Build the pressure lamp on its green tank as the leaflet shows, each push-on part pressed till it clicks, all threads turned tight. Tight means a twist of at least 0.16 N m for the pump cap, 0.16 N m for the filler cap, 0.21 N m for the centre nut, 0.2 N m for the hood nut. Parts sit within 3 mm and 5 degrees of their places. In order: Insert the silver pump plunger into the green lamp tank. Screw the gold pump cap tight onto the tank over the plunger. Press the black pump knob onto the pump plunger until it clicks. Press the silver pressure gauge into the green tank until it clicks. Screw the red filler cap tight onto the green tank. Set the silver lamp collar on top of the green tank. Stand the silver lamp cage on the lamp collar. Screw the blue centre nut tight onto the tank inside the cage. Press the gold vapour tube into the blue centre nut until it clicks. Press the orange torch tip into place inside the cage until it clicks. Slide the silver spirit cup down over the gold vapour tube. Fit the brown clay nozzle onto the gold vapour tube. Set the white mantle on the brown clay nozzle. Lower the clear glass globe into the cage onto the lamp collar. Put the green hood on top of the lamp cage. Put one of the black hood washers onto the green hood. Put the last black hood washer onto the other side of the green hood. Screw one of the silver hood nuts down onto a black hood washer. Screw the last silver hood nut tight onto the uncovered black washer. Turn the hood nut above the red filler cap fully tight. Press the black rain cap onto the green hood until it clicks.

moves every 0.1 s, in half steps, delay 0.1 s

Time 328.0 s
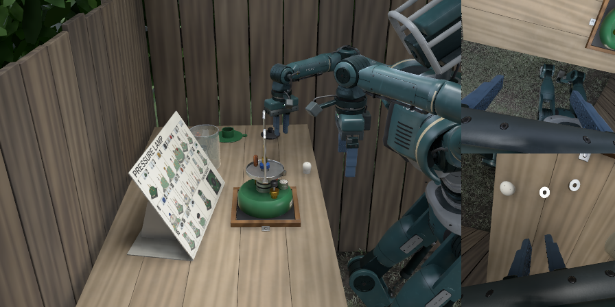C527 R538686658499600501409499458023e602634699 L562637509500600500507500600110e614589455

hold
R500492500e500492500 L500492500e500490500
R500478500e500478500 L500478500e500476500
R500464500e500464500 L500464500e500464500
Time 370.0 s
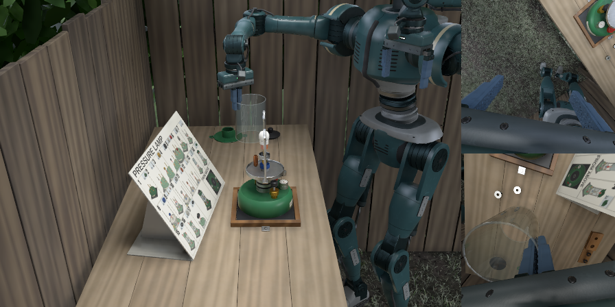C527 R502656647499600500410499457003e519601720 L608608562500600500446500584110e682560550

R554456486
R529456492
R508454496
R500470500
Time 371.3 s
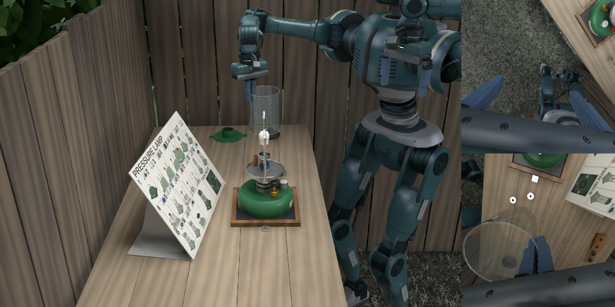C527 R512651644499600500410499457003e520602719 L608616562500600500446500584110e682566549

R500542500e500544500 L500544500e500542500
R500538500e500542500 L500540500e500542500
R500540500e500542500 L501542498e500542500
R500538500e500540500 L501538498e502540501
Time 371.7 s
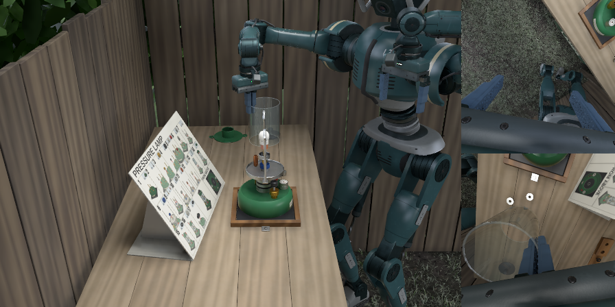C527 R512661644499600500410499457003e520612719 L608626562500600500446500584110e682576549

R500538500e500540500 L500538500e500540500
R502538501e500540500 L500538500e500540500
R502534501e500538500 L500536500e499538502
R500522500e501530498 L500524500e500534503
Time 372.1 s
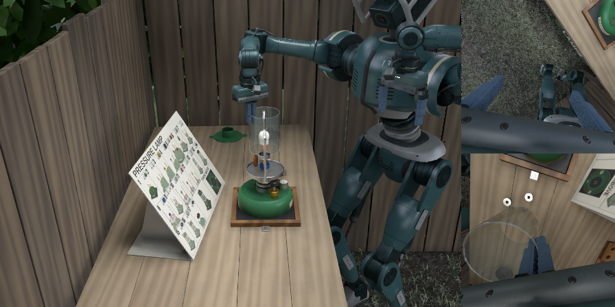C527 R512669644499600500410499457003e520621719 L608634562500600500446500584110e682585549

R500508500
hold
hold
hold
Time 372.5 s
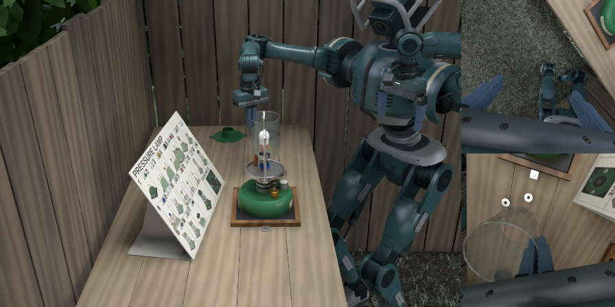C527 R512672644499600500410499457003e520624719 L608637562500600500446500584110e681589550

hold
B502501500
B510504500
L500502500 B525509500
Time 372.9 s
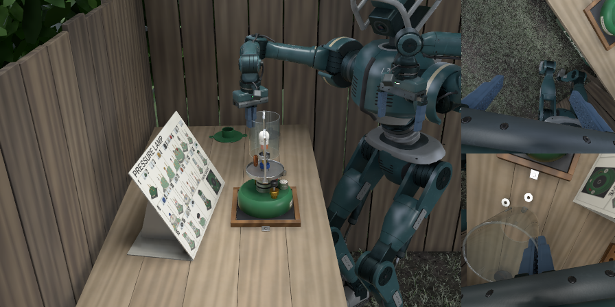C527 R512672644499600500410499457003e520624719 L607637562500600500446500584110e681589549

B538513501
B545516501
R500500497501500498500 B542515501
B532512500
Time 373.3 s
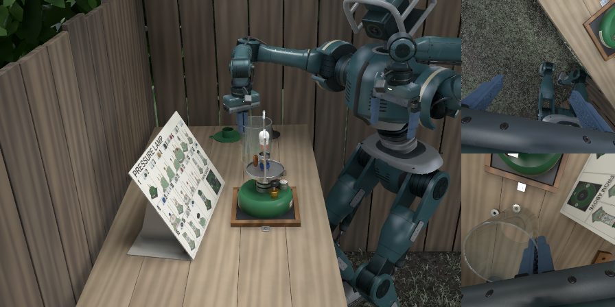C527 R501673630499600500410499456003e508624703 L597638547500600500446500584110e670589534

B515506500
hold
hold
R500498503
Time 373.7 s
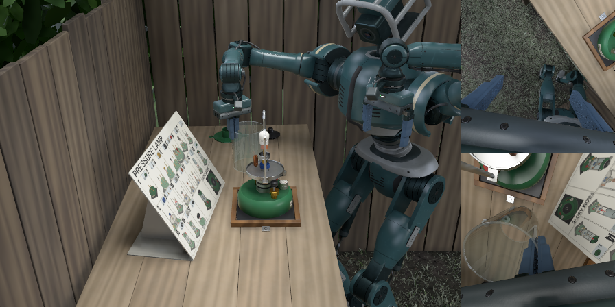C527 R497672625499600500410499456003e505624700 L593637542500600500446500584110e667589530

hold
hold
hold
hold
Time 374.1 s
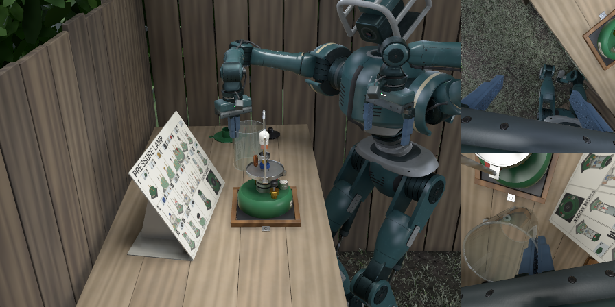C527 R497672625499600500410499456003e505624700 L593637543500600500446500584110e667589530

hold
R500468500
R500436500
R500412500
R500404500
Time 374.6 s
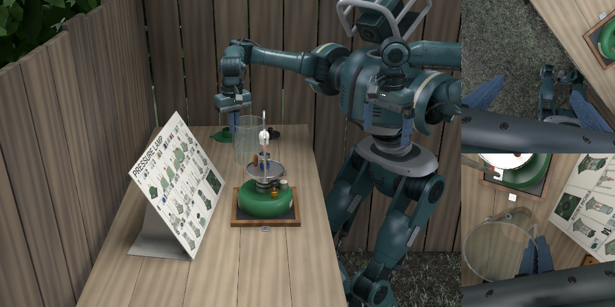C527 R497666625499600500410499456003e506622699 L593637543500600500446500584110e667589530

R500398500e510452487
R501398498e517434488
R501398498e525420487
R501396496e532416484
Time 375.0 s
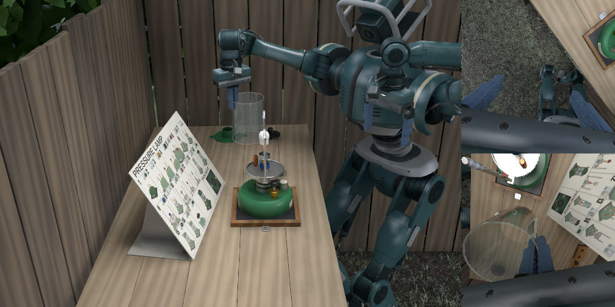C527 R497642625499600500410500456003e509607696 L593637543500600500446500584110e667589530

R503400487e539416475
R505404474e545416461
R509410459e547422445
R514418445e547434432
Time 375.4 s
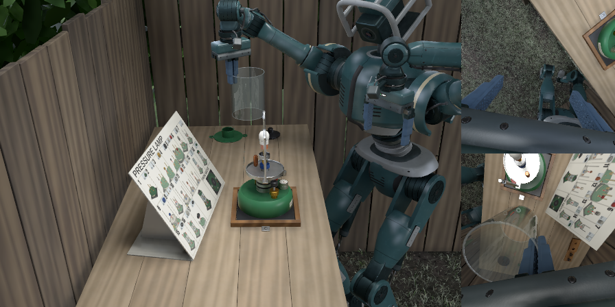C527 R498623622500600501410500457003e516593691 L593637543500600500446500584110e667589530

R515428434e544448416
R518438423e539468406
R520458415e533486397
R520480407
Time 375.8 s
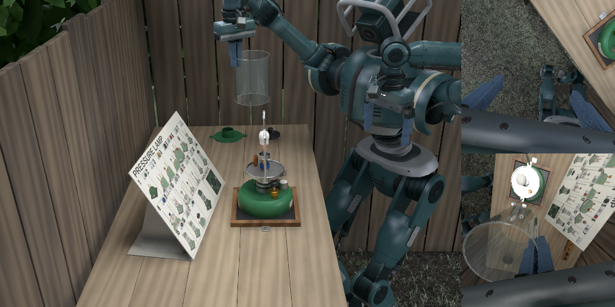C527 R501607608499600501410500457003e526582673 L593637543500600500446500584110e667589530

R520504405
R520520407
R517528425
R513526447
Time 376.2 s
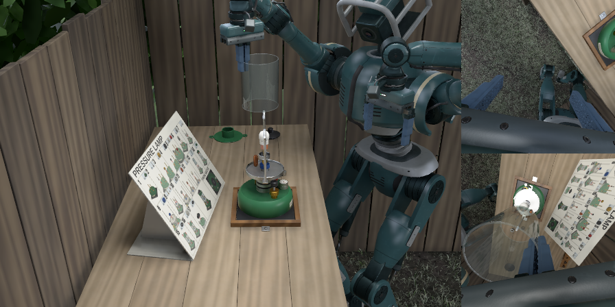C527 R506607588500600501410500457003e532584651 L593637543500600500446500584110e667589530

R507516475
hold
hold
R500498500
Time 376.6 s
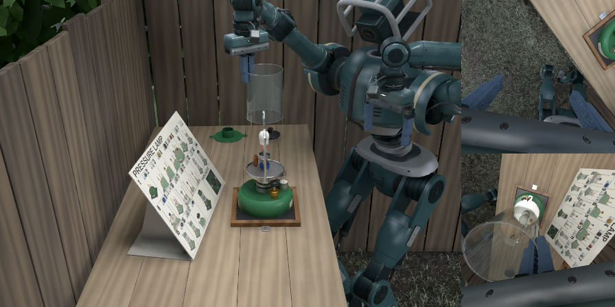C527 R508611581499600501410500457003e534587644 L593637543500600500446500584110e667589530

hold
hold
R499522504
R499546504
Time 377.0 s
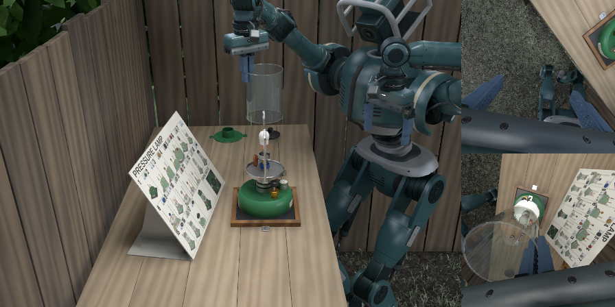C527 R508611581499600501410500457003e534587644 L593637543500600500446500584110e667589530

R499566504500500500500
R500578503
R502584501e471514531
R500584500e476516522
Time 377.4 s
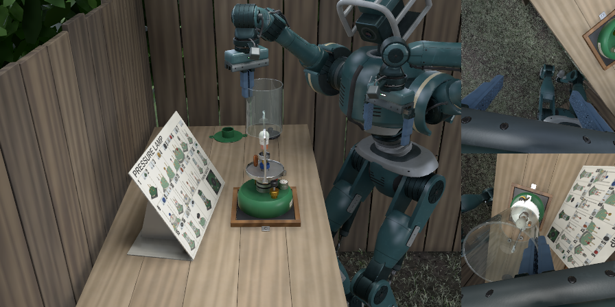C527 R508624581499600501410499457003e527589652 L593637543500600500446500584110e667589530

R500584500e478520516
R500582500
R502572501
R502560501
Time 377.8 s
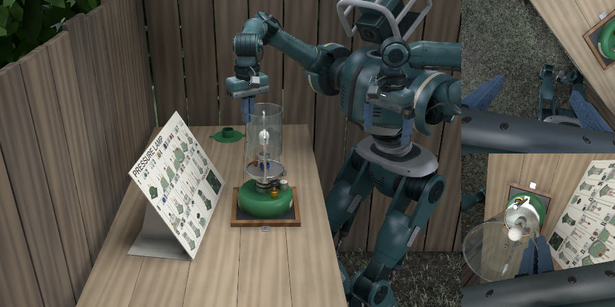C527 R508643581499600500410499457003e522593655 L593638543500600500446500584110e667589530

R500536500
hold
hold
hold
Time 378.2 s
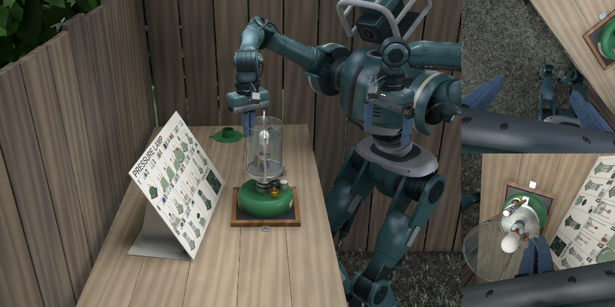C527 R508651581499600500410499456003e520596656 L593637543500600500446500584110e667589530

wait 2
R502500501
R502504501
R500506500
R500508500
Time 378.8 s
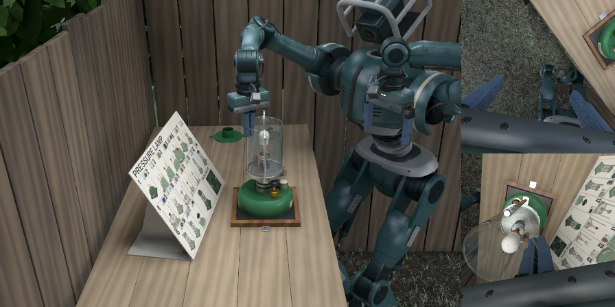C527 R508652582499600500410499456003e519596656 L593637543500600500446500584110e667589530

R500510500
R500510500
R502508501
R502508501
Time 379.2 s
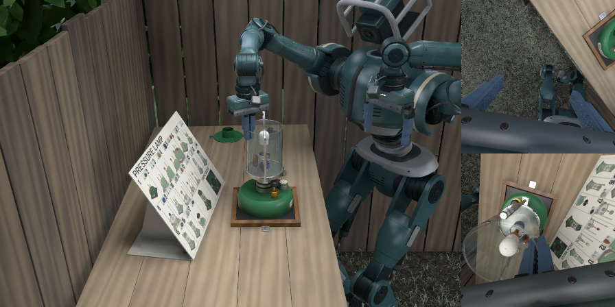C527 R508654581499600500410499456003e519597656 L593637543500600500446500584110e667589530

R500506500
hold
hold
hold
R500502500498500499512
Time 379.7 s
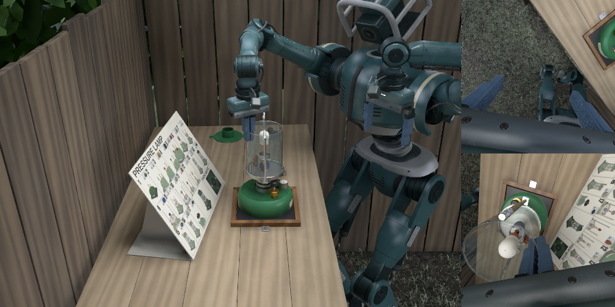C527 R508655581499600501410500456003e519597656 L593637543500600500446500584110e667589530

hold
hold
hold
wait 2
R500468500
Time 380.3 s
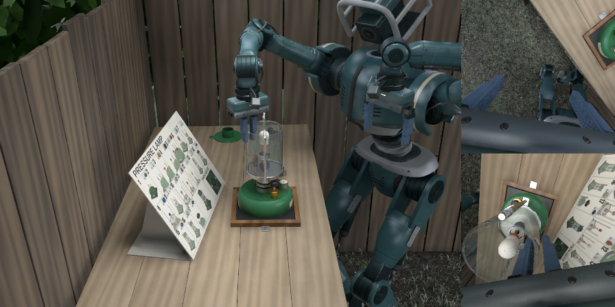C527 R508655581500600500410500456015e518597656 L593637543500600500446500584110e667589530

R499436504
R493426522
R484440543500500500540
R472478569500502500540
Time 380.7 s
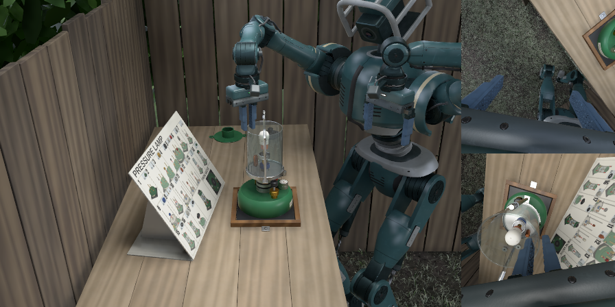C527 R508645583500600500410500456015e520594658 L594637542500600500446500584110e667589530

R467520586500502500540e480496583
R465542592500502500540
R467542593500502500534
R467542593
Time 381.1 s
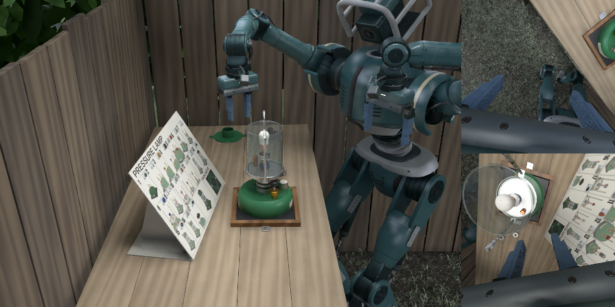C527 R501646600499600500409499458047e516593675 L593637543500600500446500584110e667589530

R465542592501502498500
R467542593
R470542593503502500500e499524580
R473542595502504501500e506524580
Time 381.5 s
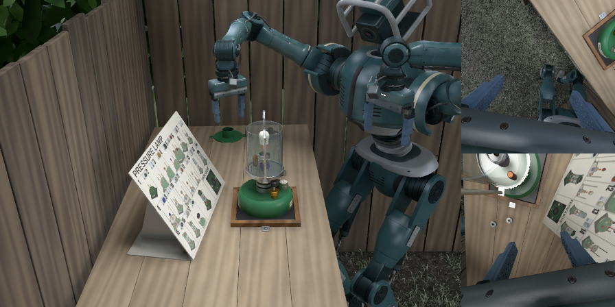C527 R492656623500600500409500459072e513600698 L593637543500600500446500584110e667589530

R476542595e510532583
R480544595500502500500
R483544595e512556583
R487542596500502500500
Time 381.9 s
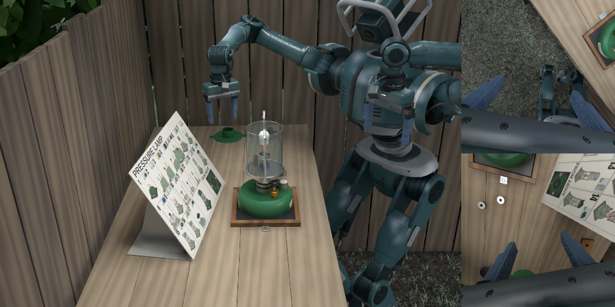C527 R487664641499600500408499461072e515606712 L593637543500600500446500584110e667589530

R489542597
R494542596503502500500
R499542597503502500500e536564568
R500542598500502500500
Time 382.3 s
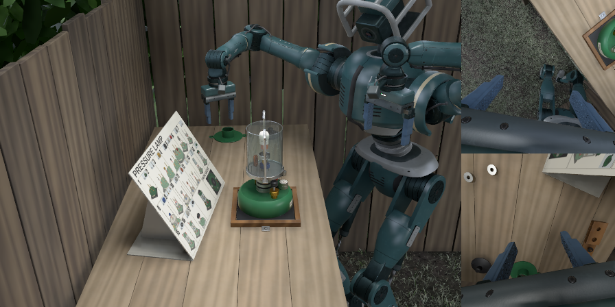C527 R485673662499600500408499462072e520618729 L593637543500600500446500584110e667589530

R505542599500504500500
R509542597
R510542596
R513542598503502500500
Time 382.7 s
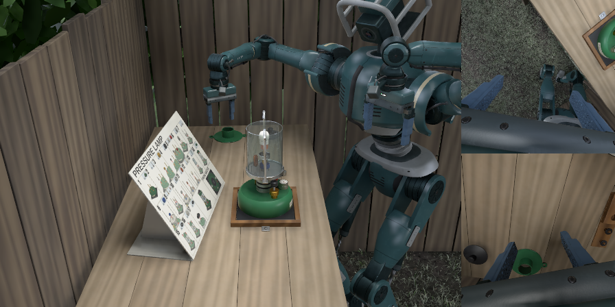C527 R485682683499600500407499464072e531633743 L593637543500600500446500584110e667589530

R512542597
R513542598500502500500
R513542598500504500500
R511540594
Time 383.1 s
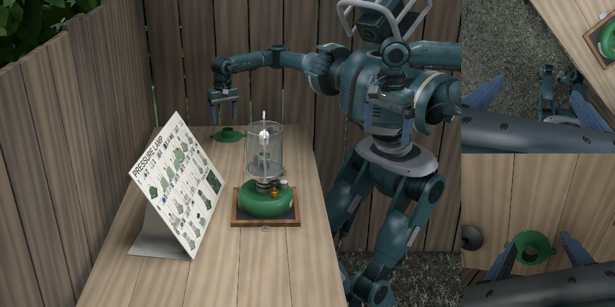C527 R488692707499600500406499465072e550647754 L593637543500600500446500584110e667589530

R510542586
R508544559
R504544528
R500528510
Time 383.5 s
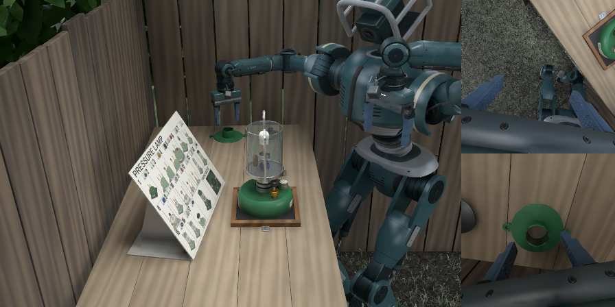C527 R490702723499600501406500466072e558651756 L593637543500600500446500584110e667589530

hold
R501500498
hold
R501504498
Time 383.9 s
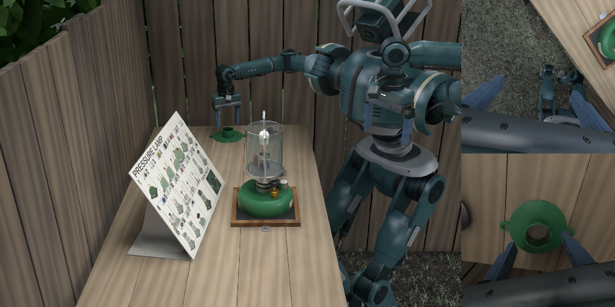C527 R490704723499600501406500466072e558650756 L593637543500600500446500584110e667589530

R501522498e503506500
R502538497500500500487e501508498
R500538497
R500528500
